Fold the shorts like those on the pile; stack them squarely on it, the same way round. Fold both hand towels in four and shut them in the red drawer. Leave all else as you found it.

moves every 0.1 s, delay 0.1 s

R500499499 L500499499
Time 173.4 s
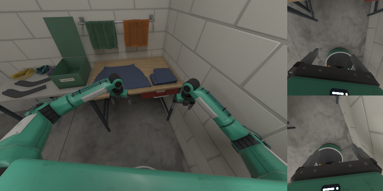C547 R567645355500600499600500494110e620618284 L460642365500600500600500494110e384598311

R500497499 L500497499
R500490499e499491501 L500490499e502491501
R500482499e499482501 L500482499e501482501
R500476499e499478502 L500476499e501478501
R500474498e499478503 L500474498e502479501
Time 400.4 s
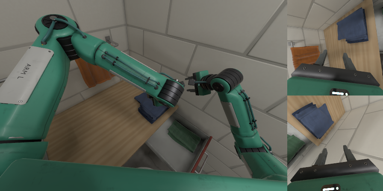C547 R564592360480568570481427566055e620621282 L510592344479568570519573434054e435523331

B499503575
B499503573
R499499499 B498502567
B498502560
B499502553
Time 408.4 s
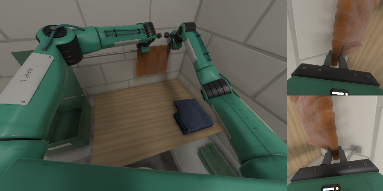C547 R548572447479568570481427565022e581574326 L495571431479568570520573435021e433529334

hold
hold
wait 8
R500498497 L500499497
hold
R501497496 L500498496
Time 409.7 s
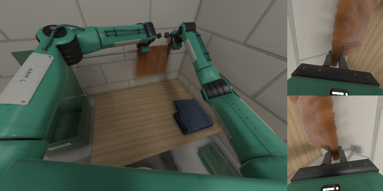C547 R548572447479568570481427565022e581574326 L495571431479568570520573435021e433529334

L501497496
R501496495 L501497495
L501496495
R501496495 L501496494
R501495494 L501495494
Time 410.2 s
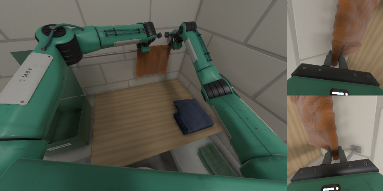C547 R548572446479568570481427565022e581575325 L495571430479569570520573434021e433528333

R501495494 L501495494
R501496495 L501495494
R501496495
R501495494 L501496494
R502495494 L502495494
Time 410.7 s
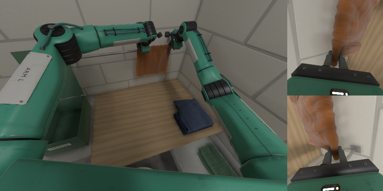C547 R548571446479568570480427565022e582575325 L495570429479569570520573434021e432528333

L502495494
R501496494 L502495494
R501495494
R502495494 L502496494
R502495494 L501495494
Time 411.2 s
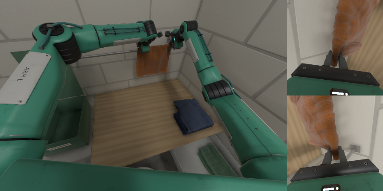C547 R548570445479568570480427565022e583575325 L496569428479568570520573435021e432527333

R502495494 L501496494
R502495494 L501496495
R501496495 L501497496
R500499497500500500495 L501499497500500500495
R499500499500500500495 L500500500500500500495
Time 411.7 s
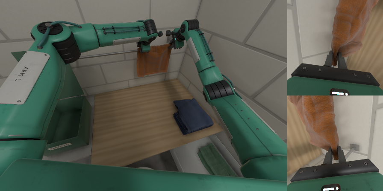C547 R549569444479568570481427565017e583575326 L496568427479568570520573435017e432527334

R499499499 L499499499500500500496
R500499498500500500496 L499499498500500500496
R500498498
R500498498 L499498499499500500497
R500498497 L499498498
